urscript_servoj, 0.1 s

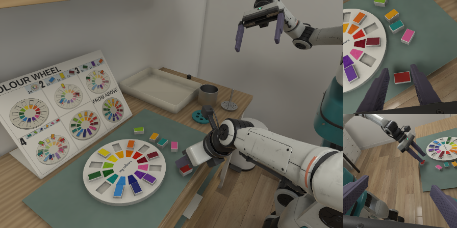R joints 61 36 -37 100 -63 89 -16, 400 -37 340, -27 81 -52, 90 3 -43, 128. L joints 71 94 -102 126 -125 34 28, 412 362 64, 53 -18 -83, -33 -94 -1, 45. Torso joints 392. Base. Camera 193 780 576, 46 -67 -58, -81 -59 4
servoj([1.0631, 0.6214, -0.6466, 1.7447, -1.0919, 1.5535, -0.2753]) # right
rq_move(0) # right
servoj([1.2398, 1.6361, -1.7744, 2.1966, -2.1864, 0.5848, 0.4905]) # left
rq_move(166) # left
set_torso([0.392])
set_base([0.000, 0.000, 0.0000])

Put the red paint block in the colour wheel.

servoj([1.0628, 0.6220, -0.6464, 1.7455, -1.0920, 1.5530, -0.2751]) # right
servoj([1.2384, 1.6344, -1.7748, 2.1953, -2.1845, 0.5830, 0.4898]) # left
set_base([0.000, 0.000, 0.0001])
